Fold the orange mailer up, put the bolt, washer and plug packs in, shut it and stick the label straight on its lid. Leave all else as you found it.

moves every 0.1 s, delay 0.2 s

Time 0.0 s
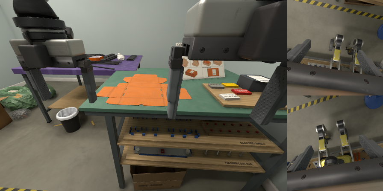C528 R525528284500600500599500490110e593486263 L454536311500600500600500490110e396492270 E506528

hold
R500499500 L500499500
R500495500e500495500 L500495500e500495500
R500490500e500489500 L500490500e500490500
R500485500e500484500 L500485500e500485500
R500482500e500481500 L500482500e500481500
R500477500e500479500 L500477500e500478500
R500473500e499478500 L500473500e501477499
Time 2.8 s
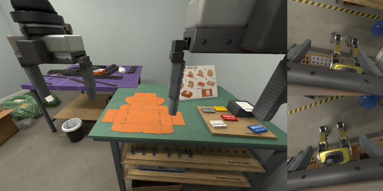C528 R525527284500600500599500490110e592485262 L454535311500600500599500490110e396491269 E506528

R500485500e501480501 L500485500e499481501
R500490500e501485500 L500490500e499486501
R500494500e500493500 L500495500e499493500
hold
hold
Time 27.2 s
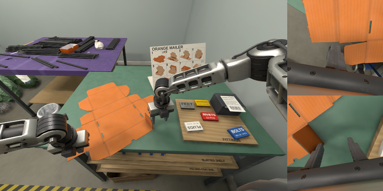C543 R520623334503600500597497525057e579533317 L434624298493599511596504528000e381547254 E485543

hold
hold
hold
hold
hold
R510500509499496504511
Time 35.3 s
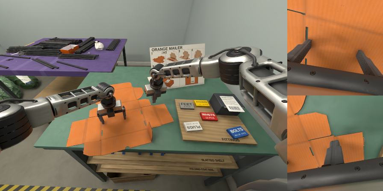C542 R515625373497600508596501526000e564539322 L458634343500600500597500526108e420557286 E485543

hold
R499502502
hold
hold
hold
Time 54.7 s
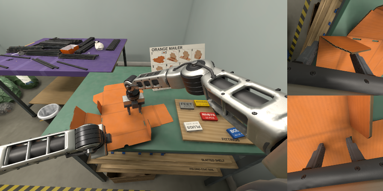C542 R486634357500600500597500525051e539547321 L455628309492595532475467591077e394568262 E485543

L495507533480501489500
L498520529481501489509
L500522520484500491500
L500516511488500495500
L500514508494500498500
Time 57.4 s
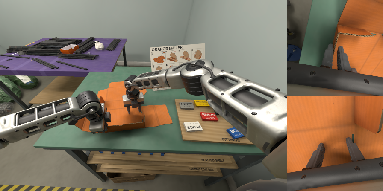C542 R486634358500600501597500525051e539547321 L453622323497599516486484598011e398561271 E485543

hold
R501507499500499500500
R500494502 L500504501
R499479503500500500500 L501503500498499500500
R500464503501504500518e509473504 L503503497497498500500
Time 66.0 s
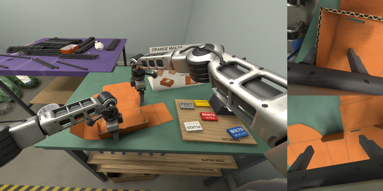C542 R493614375498600507529507405108e541537322 L465633323501600493471507596061e412567278 E485543

R501537500502500501500 L501518499
R501531498
R502518494501500500500
R503505492500500500500
R503493492496500499500
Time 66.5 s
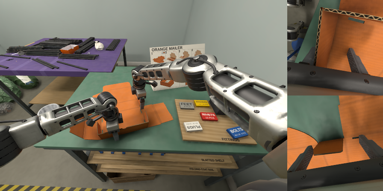C542 R493628374497599510529510405108e540544322 L465633323501600493471507596061e412567278 E485543

R504489491491500497500
R504485488487500496500
R504484485484500495500
R504485482484500496500
R504489481487499496500
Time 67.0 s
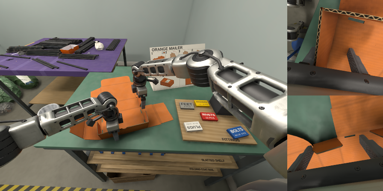C542 R495621370501600500528500404110e542541322 L465633323501600493471507596061e412567278 E485543

R504496486491499497500
R502502492
hold
hold
R504503488
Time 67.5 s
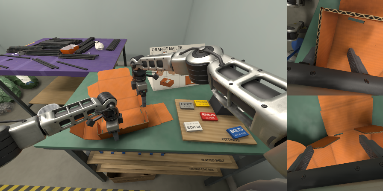C542 R496615365504599489529488405110e541538322 L465633323501600494471506596061e412567278 E485543

R506501480e516488503
R508501476495500499500
R508504475494500498500
R508507477494500498500
R507510479494500498500
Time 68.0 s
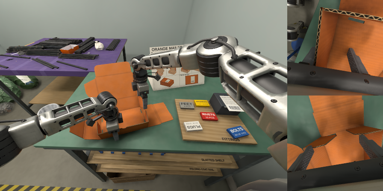C542 R498612359504599488528488405109e547533323 L465633323501600494471506596061e412567278 E485543

R507513480496500499500
R507515482499500500500
R504515492501499501500
R501514503503499501476
R499514507505500501500
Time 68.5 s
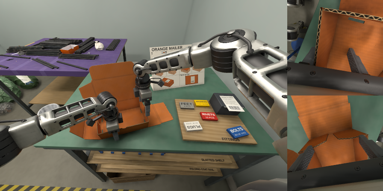C542 R500614349503599490528489405108e555530324 L464633323501600494471506596061e412567279 E485543

R499513506505500502472
R500512503504500501500
R501509502502500500500
R501509501500500500489
hold
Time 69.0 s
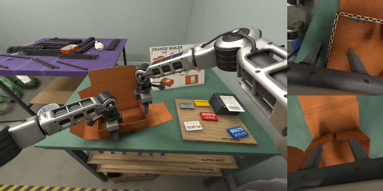C542 R500616351500600501529501404062e557529323 L464633323501600494471506596061e412567278 E485543

hold
hold
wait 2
L499503500498500496500
L497486500501501494500
L489465498504504494497
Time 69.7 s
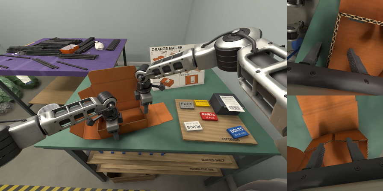C542 R500616351500600500529500404052e557529323 L464633323501600494471506596061e412567279 E485543

L481450495507509495488
L476451497509521497500
L473459502510533498488
L469470508510539499500
L465479512510541501489
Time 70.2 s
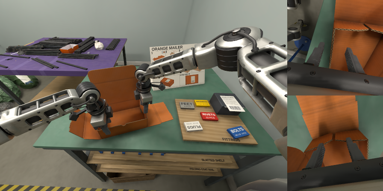C542 R500616350500600500529500404052e557528322 L458615321509600503488498599051e398559272 E485543

L462485513511542502500
L461488514511542502489
L461488515511541502500
L461489515511541502492
L460492512512537501500
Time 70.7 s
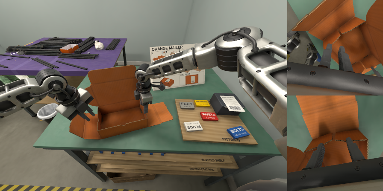C542 R500616350500600500529500404052e557528322 L439603326515598514558479579017e386551262 E485543

L458497508512531499504
L456508499511518493500
L459521493510506487517
L476537498508500485500
L500543508507499485512
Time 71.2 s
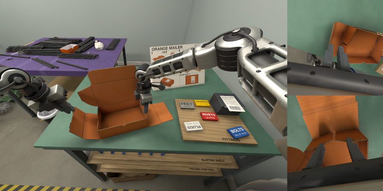C542 R500616350500600500529500404052e557528322 L417600330529593523589465528011e378549249 E485543

L524521515508497490500
L539494518510495496515
L548486519509495500500
L551496517507495502514
L550510516505496505500
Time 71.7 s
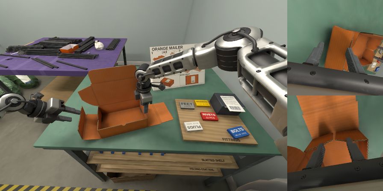C542 R500616350500600500529500404052e557528322 L419611334546580539579443524055e378557243 E485543

L546519514503497508503
L533521510502497512500e518507526
R501507500 L519519506501496516489
R501504500 L507519503499497519500
R501502500500500500504 L500519501497498522478
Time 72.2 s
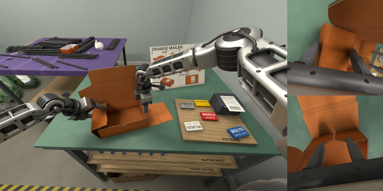C542 R500617350500600500529500404051e557528322 L443615342533581549584451524072e386562255 E485543

R501501500 L495518499495499523500
L493517498495500522461
L492517498500500520500
L493516498506500516485
L492510497505500509500
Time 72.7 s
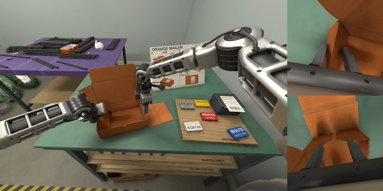C542 R500616350500600501529501404056e558528322 L443624342498589545595488529033e395563266 E485543

L494508498501500502490
L494506498499499500490
L496504498499500500492
L497504499499500500493
L497504499499499500494
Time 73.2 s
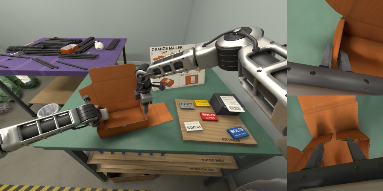C542 R500616350500600501529501404055e558528322 L441627341485584551596500528014e396565267 E485543

L498503499499499500495
L498503499499499501495
hold
hold
hold
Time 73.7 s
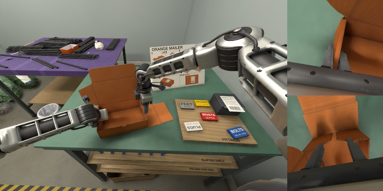C542 R500616350500600501529501404055e558528322 L441627341485584551596500528009e396565266 E485543

L499503500499499500500
hold
hold
hold
hold
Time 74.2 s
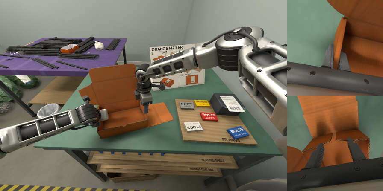C542 R500616350500600501529501404055e558528322 L441627341485585551596500528009e396565267 E485543

L499510499499499500506
L499517499
L498524499
L498527499498500499506
L499525498
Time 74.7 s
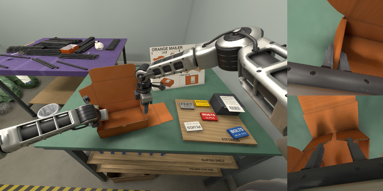C542 R500616351500600501529501404055e557528323 L440628341484584552596500528009e396565267 E485543

L499525499
R500504501
hold
hold
L498522499500499500519
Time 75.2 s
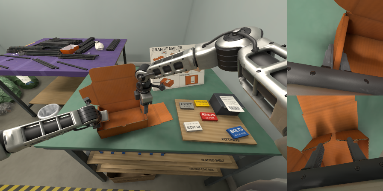C542 R500616351499600501529501404055e557528323 L440631342485585550596500528010e397566268 E485543

L497522499500499502500
L496522499500500505504
L495522499500500507500
L494522499500499507500
L494522500501499507500
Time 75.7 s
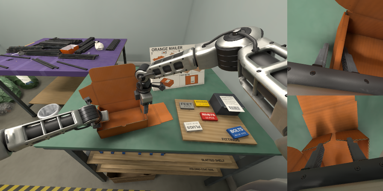C542 R500616350500600501529501404055e557528323 L440631341483586548596504528031e397566268 E485543

L495522500501499506500
hold
hold
hold
R506491503499490499500 L500516502505499497496
R514480505499480499497 L502510503506499492500
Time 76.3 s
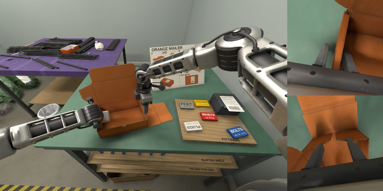C542 R500616351500600501529501404055e557528323 L439631341478586546596510527031e399565270 E485543

R523484508500469500500 L501510502505499494500
R531497508500460500494 L499510502504499499474
R536506509500455500500
R537510510499453500500e526504494
R536516513500452501500
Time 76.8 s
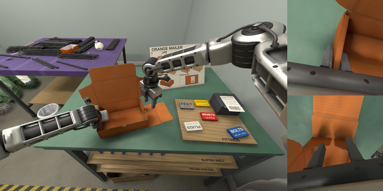C542 R509610352500600501566501425048e567526321 L441631341485586549596500528009e397565267 E485543

R533524516500451503500
R530533518500453504500
R527538519500456505497e513534494
R518528513500471504500
R507512506500488502500
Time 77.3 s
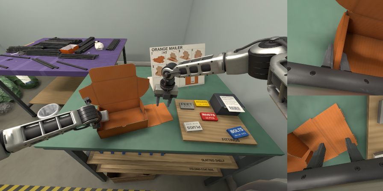C542 R528621359495600499600505503048e579534318 L441631341485586549596501528009e397566267 E485543

hold
hold
hold
R500501501
hold
hold
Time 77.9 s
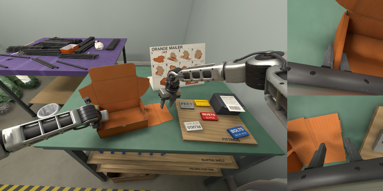C542 R533627362492600498595509529045e581540317 L441630341485586549596501528009e397565267 E485543

hold
hold
hold
R499501500
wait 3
R499511501500501500500
R498520501
R497519500
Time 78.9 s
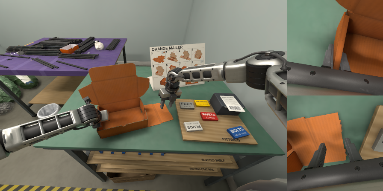C542 R533627362492600498596509528045e581540317 L441630341485586549596501528009e397565267 E485543

R495510500500501500500
R494504499
R493501499
R493496498
R492488498
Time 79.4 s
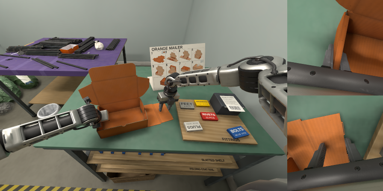C542 R531633362492600499596508527046e579543318 L441630341485586549596501528009e397565267 E485543

R488478497498499505500
R482472495496499510500
R473468493494500519500
R464469490492500528500
R458479487489499534500
